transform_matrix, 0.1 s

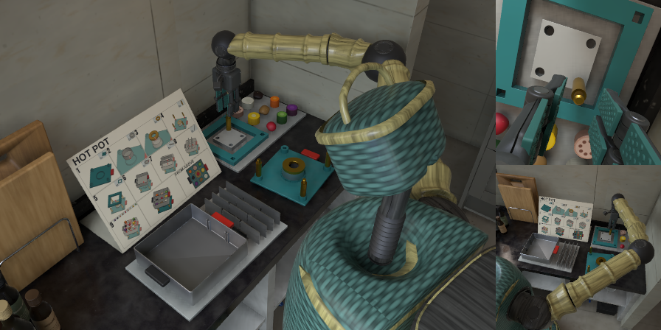R 900 -318 125, 0 0 -100, 98 21 0, 35. Base. Camera -230 523 1121, 58 -47 -67, -64 -77 -1
matrix: -0.210 0.978 0.003 0.900 0.978 0.210 -0.002 -0.318 -0.002 0.002 -1.000 0.125; gripper: 0.035
base: 0.000 0.000 0.000

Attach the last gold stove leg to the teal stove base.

matrix: -0.209 0.978 0.004 0.901 0.978 0.209 -0.002 -0.319 -0.003 0.003 -1.000 0.115
